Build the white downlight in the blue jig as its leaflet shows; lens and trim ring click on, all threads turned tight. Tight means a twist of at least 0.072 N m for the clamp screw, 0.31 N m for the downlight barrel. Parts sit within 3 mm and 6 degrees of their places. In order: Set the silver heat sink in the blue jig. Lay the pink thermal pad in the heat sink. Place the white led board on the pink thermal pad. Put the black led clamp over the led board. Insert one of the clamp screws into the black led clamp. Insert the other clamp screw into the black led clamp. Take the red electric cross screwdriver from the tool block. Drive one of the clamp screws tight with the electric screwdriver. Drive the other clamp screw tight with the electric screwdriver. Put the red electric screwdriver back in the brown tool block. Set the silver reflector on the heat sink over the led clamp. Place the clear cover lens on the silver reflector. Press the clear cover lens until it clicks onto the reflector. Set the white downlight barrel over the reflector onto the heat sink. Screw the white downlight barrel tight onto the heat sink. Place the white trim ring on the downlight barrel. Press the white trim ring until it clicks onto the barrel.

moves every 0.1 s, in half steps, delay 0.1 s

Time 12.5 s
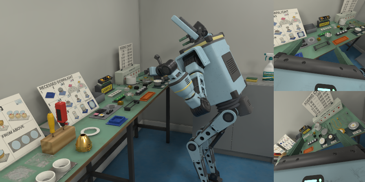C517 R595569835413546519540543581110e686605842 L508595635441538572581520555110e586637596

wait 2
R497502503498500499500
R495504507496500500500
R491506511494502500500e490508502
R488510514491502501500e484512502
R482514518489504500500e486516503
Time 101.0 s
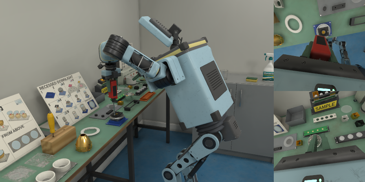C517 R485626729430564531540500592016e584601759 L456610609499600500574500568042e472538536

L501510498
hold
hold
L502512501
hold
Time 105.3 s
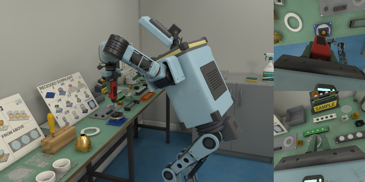C517 R485626729430564531540500591016e584601759 L456611609500600500569500573042e472538536

L496476494500502500500
L480476481500514500500
L463484465500526500500
L447494450500532500500
L439496444500536500500
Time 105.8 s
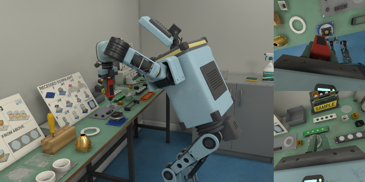C517 R485626729430564531540500592016e584601759 L450607604500600500577500564042e473540532

L434496440502538501500
L431496441501540503500
L429496440499540502500
L426494437499538502500
L425492436500538500500
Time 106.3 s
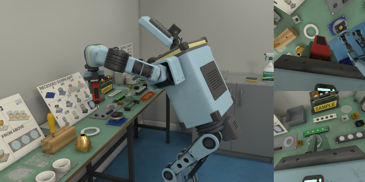C517 R485626729430564531540500592016e584601759 L432606588500600500594500533042e473551523

L421492435500540500500
L419492434499540502500
L420492432501538503500
L422492431501538503500
L422494431499538502500
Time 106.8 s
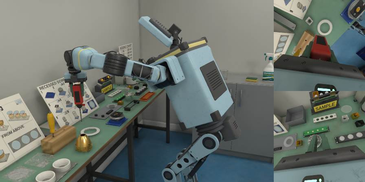C517 R485626729430564531540500592016e584601759 L411604570501600501600499498042e472555522

L425496430499538502500
L432498435499538502500
L448498448499530502500
L464496466499520502500
L483496484499510502500
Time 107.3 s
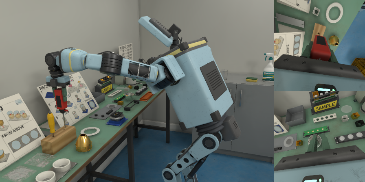C517 R484626729430564531540500591016e584601759 L394604553501600500594500467042e467555528

hold
hold
hold
hold
L504508506
L506516511e499514493
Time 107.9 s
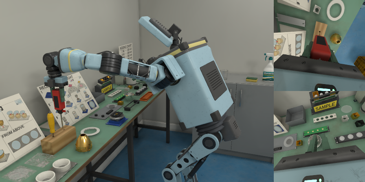C517 R485626729430564531540500592016e584601759 L393604552500600500594500465042e466555529

L505520509e499514493
L501522503
L500530500
L503542499
L503552499
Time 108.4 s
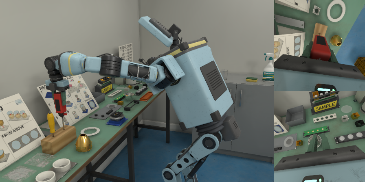C517 R485626729430564531540500592016e584601759 L393610554500600500594500465042e466559527

L503556499
L501546498
L500530500
hold
L503502499
